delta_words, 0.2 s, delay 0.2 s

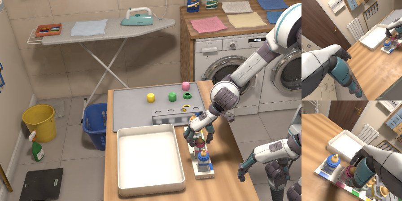R 161 1148 1181, 1 100 1, -99 1 -12, 54, tips 21 20 153, 30 95 154, 5 95 154. L 324 917 770, 0 100 -1, 99 0 -13, 119, tips 21 14 152, 30 -130 154, 6 -130 154. Base. Camera 1268, -4 60 80, 100 6 0

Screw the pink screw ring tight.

R right 1 up 11 away 2 tipnear 1 ccw 49 open 3t500500500i500502500m501502500 L away 1 B500500500
